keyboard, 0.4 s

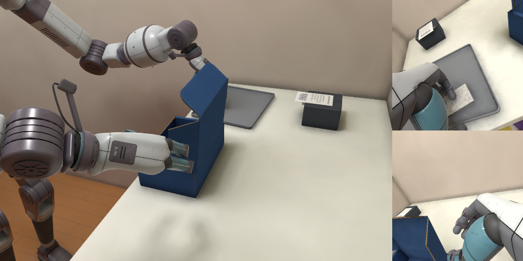R -77 383 527, 27 64 72, 94 -1 -35, 34, tips 22 30 153, 30 85 155, 6 85 154. L 12 546 1063, -14 99 3, -95 -14 29, 33, tips 22 -20 140, 24 -92 141, 9 -55 92. Base. Camera 1370, -3 53 85, 100 5 0

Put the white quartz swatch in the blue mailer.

R> x1 L> d23 s3 z5 index -1 -4 1
